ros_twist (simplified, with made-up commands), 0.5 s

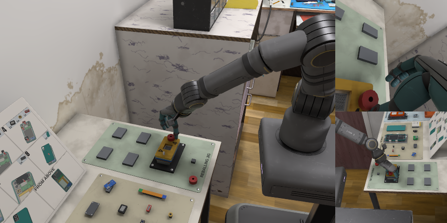R 475 48 57, 0 0 -100, 75 -66 0, 48, tips 16 1 104, 18 62 106, 3 63 105. Base. Camera 309 728 660, 19 -78 -60, -98 -21 -4

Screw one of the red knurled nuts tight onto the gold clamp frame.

twist: {linear: {x: -0.007, y: 0.059, z: 0.001}, angular: {x: 0.00, y: 0.00, z: 0.00}}
gripper: {position: 0.008}
thumb: {thumb_x: -0.004, thumb_y: 0.020, thumb_z: -0.008}
index: {index_x: 0.000, index_y: 0.000, index_z: 0.000}
middle: {middle_x: 0.000, middle_y: 0.000, middle_z: 0.000}
cmd_vel: {linear: {x: 0.000, y: 0.000}, angular: {z: -0.002}}
